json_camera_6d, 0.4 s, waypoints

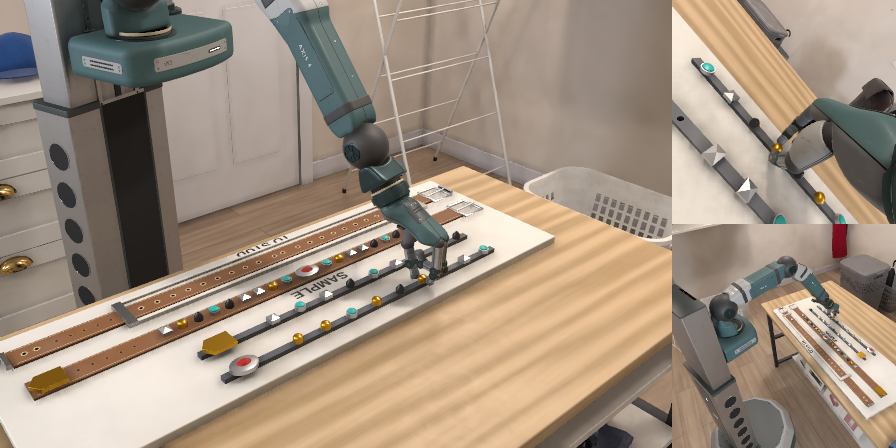R 146 86 1169, 0 89 47, 77 30 -57, 6, tips 15 32 124, 15 61 125, 7 44 74. Base. Camera 1382, 0 -88 -47
{"arm": {"position": [0.146, 0.086, 1.169], "rotation": [0.642, -0.360, 0.677, 0.767, 0.295, -0.570], "gripper": 0.006, "thumb": [0.015, 0.032, 0.124], "index": [0.015, 0.061, 0.125], "middle": [0.007, 0.044, 0.074]}, "base": [0.000, 0.000, 0.000]}

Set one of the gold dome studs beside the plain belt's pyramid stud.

{"arm": {"position": [0.146, 0.084, 1.168], "rotation": [0.642, -0.362, 0.675, 0.766, 0.291, -0.573], "gripper": 0.002, "thumb": [0.015, 0.034, 0.124], "index": [0.016, 0.057, 0.125], "middle": [0.007, 0.044, 0.072]}, "base": [0.000, 0.000, 0.000]}
